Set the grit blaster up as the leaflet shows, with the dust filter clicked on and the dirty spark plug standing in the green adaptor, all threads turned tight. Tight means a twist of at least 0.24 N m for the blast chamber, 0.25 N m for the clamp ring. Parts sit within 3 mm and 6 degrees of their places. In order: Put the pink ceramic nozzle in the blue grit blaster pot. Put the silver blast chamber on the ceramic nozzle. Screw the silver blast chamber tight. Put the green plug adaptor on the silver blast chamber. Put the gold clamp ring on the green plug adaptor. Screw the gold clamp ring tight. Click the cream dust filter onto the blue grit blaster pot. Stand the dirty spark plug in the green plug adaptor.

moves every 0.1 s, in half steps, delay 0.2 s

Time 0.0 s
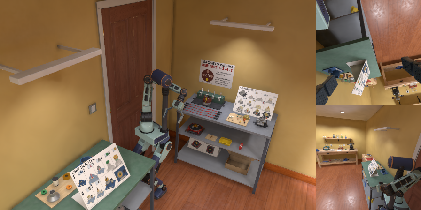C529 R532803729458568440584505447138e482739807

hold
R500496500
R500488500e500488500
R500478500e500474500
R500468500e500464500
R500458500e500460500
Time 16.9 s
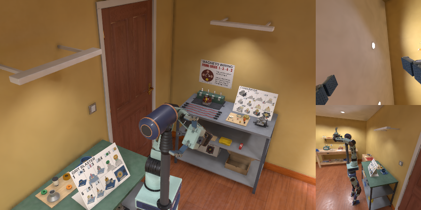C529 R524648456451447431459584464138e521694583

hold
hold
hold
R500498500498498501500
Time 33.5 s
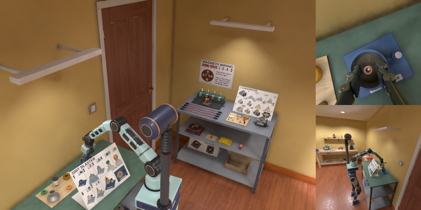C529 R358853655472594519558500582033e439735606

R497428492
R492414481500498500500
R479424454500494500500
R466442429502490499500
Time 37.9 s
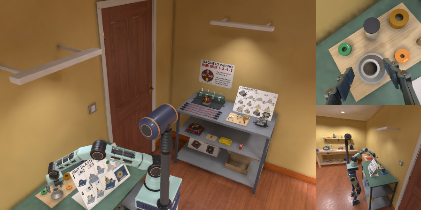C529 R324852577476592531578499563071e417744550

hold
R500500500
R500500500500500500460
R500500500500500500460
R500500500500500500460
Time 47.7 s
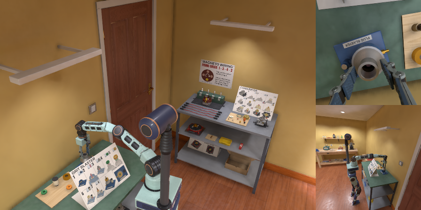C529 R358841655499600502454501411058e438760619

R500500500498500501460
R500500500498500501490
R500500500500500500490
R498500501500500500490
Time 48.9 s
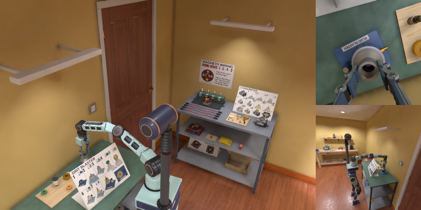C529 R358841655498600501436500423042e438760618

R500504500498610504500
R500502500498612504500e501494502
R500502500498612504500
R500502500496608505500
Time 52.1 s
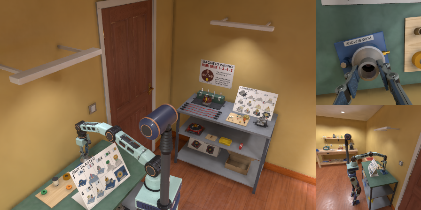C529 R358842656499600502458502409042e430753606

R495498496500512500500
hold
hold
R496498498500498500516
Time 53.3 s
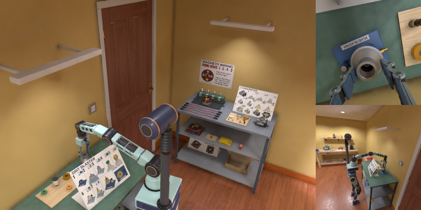C529 R357842655499600501450500413058e425754600

R501500502502394499500
R501500502503392498500
R500500500503396498500
R500500500502394499500
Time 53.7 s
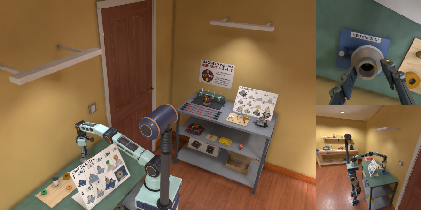C529 R357842655499600501516501401058e426753601

R501500502502394499500
R500498500502394499500
R499498498503394498500
R500500500503394498500
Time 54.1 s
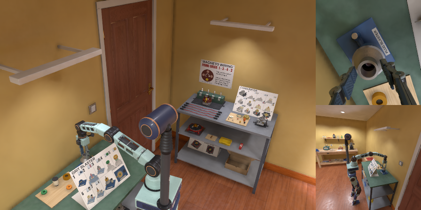C529 R358842656498600501583502444058e428753603

R501500502502394499500
R501500502502394499500
R500500500503394498500
R499500498503394498500
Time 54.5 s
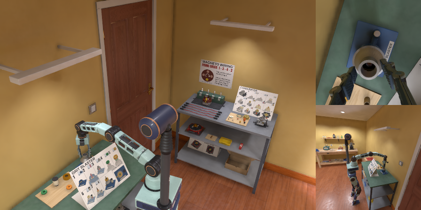C529 R357842655498600501598501522058e429753605

R500500500502394499500
R501500502502394499500
R501500502503394498500
R499500498503394498500
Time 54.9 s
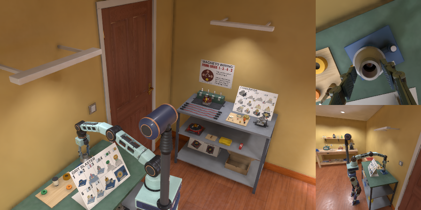C529 R357842655498600501551500586058e431753607

R500500500503394498500
R501500502503394498500
R500500500503392498500
R499500498502392499500
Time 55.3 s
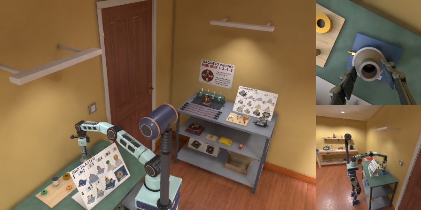C529 R357842655498600502472498596058e432753609

R502502499502396499500
R501502502503394498500
R500500500503396498500
R500500500503394498500
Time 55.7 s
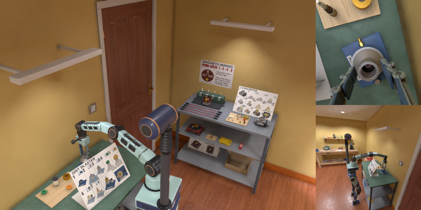C529 R358842655498600501410498544058e433753611

R501500502503392498500
R500500500503392498500
R500500500502396499500
R500500500502412499500
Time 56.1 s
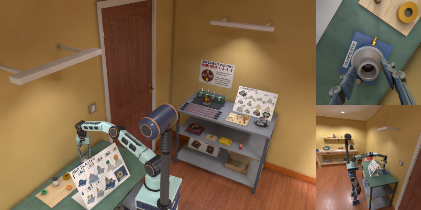C529 R358842655498600502406499465058e434754613

R500500500502450499500
hold
hold
R500500500500502500460
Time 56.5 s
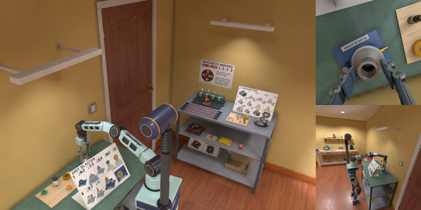C529 R358842655498600502443501418058e435755614

R500500500500500500460
R500500500500500500460
R500500500500500500460
R499500498498500501490
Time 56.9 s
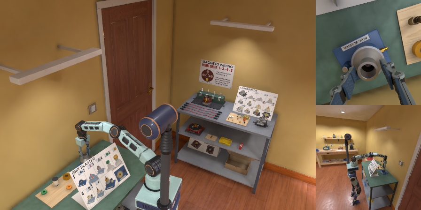C529 R358842655498600502444501417052e435755614

R499500498498500501490
R499500498500500500490
hold
hold
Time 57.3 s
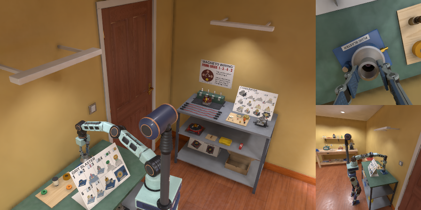C529 R358842655498600502444501417042e435755614

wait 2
R499500498498516501500
R499502498498538501500
R499502498497568502500
R499502498497594502500
R499502498497608502500
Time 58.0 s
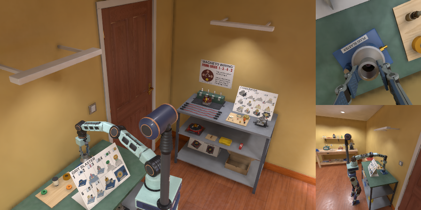C529 R358842655499600502433501426042e435755613

R499502498496610505500
R499502498496610505500
R499500498496610505500
R499500498496606505500
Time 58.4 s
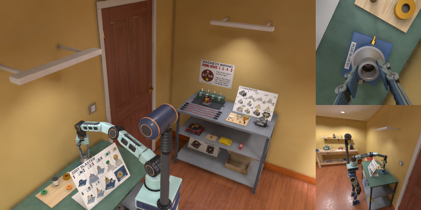C529 R358842655499600502400499494042e433754611

R499500498496608505500
R499500498498608504500
R499500498498610504500
R499500498498612504500
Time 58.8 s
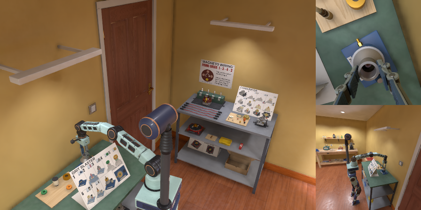C529 R358842656499600502428498570042e432754610

R499500498498612504500
R499500498498610504500
R499500498498608504500
R498500497495610503500
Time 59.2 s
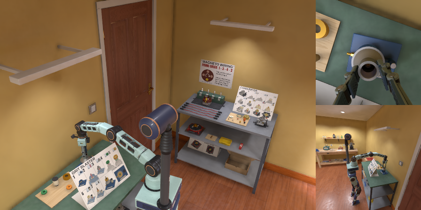C529 R358842656499600502504498600042e431753607

R498500497495610503500
R498500497495610503500
R498500497496612505500
R498500497496610505500
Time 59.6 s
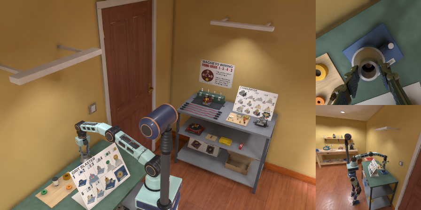C529 R358842656499600502576499565042e429753605

R498500497496608505500
R498500497496610505500
R498500497496610505500
R498500497497608507500
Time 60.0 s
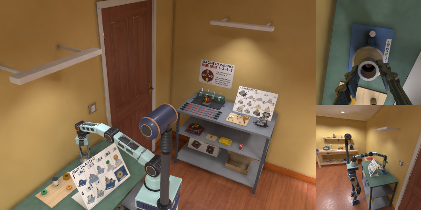C529 R358842656500600502599500487042e427754603

R498500497499608506500
R497500495498608504500
R497498495498610504500
R497498495498608504500
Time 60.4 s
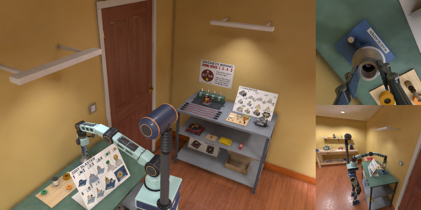C529 R358842656500600502557502418042e426754601

R497498495498604504500
R497498495498574504500
R498498497498542504500
R498498497499528503500
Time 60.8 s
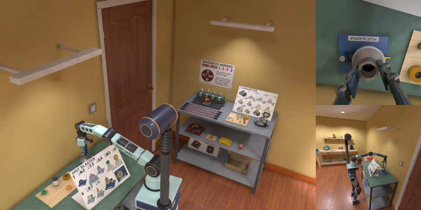C529 R358842656499600502479502402042e425754599

R497498495498528501500
R497498495498528501500
R498500497498530501500
R501500494498530501500e490506490
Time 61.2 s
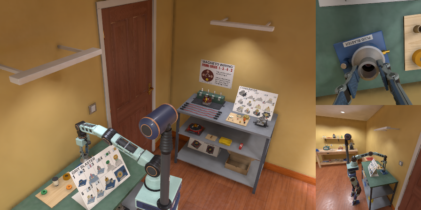C529 R358842656499600502456501410042e425754599

R501504494497530499500e480522470
R498500494498526501500e472528466
hold
hold
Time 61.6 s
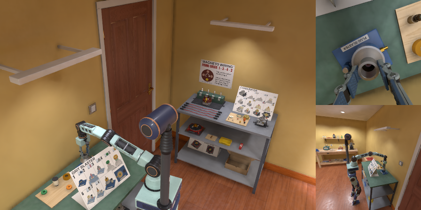C529 R358842656498600501438500421044e422756596

R497500495500502500500
hold
R497500495500502500515
hold
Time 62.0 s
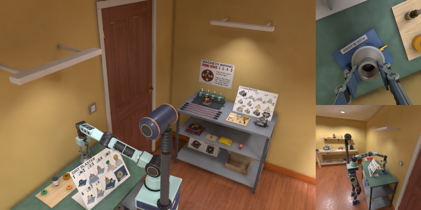C529 R358842656498600502434500425043e421758593

hold
hold
hold
hold
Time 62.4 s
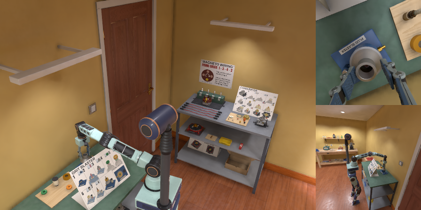C529 R357842655498600502434500425059e420758593

R500496500500496500500
R500488500500490500500
R500480500500482500500
R500470500500472500500
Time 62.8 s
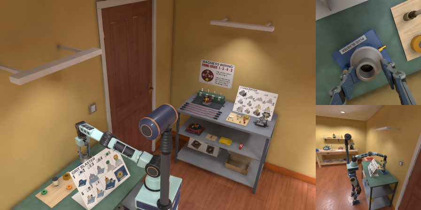C529 R357841655498600502435500424058e421758593

R501464497500466500500
R502460492500464500500
R503462486499462498500
R502470474499462496500
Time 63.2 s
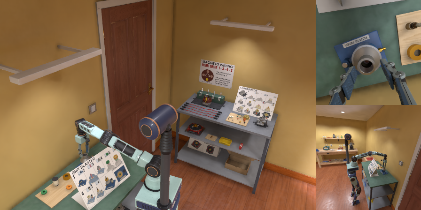C529 R358834655498600501453500412058e422755593

R505480468498464494500
R503484462498464494500e491486470
R504490463500464493500e495484467
R504496459500464493500e495482467
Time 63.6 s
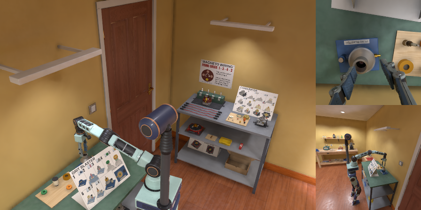C529 R358828649500600500480500402058e422749590

R505496458498464494500
R505498461501464494500
R502500460501464494500
R501502458501464494500
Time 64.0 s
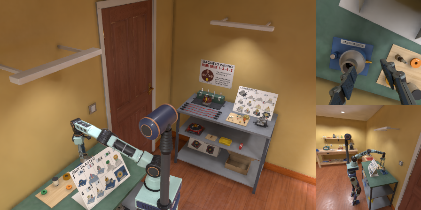C529 R359827640505600501509500400058e421745583

R499502460501462494500
R495502460503464493500
R493504461503464493500
R489504459501464494500
